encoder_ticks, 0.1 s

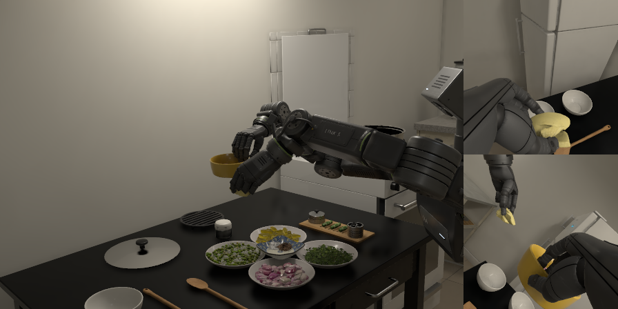R joints 82 39 -43 87 92 -66 -11, 598 -118 393, 28 39 -88, 51 71 48, 0, tips 17 37 102, 19 51 104, 4 40 106, -10 41 101, -23 50 91. L joints 128 35 -107 93 82 -66 116, 617 104 388, 34 -54 -77, -76 -64 11, 17, tips 12 -18 105, 12 -60 105, 5 -36 60, -8 -34 54, -18 -33 48. Torso joints 631. Base. Camera 611 1231 728, 2 -97 -23, -100 -1 -4
2976,2494,1557,3039,3097,1296,1921,0,17,37,102,19,51,104,4,40,106,-10,41,101,-23,50,91,3503,2447,829,3102,2985,1298,3372,17,12,-18,105,12,-60,105,5,-36,60,-8,-34,54,-18,-33,48,631,0,0,2048

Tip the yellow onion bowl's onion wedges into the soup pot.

2974,2506,1564,3059,3100,1297,1930,0,10,65,85,17,35,97,5,23,94,-10,37,99,-22,50,91,3513,2450,831,3118,2984,1291,3384,13,13,-20,104,13,-58,105,5,-36,60,-9,-34,53,-18,-34,48,631,-12,-11,2037
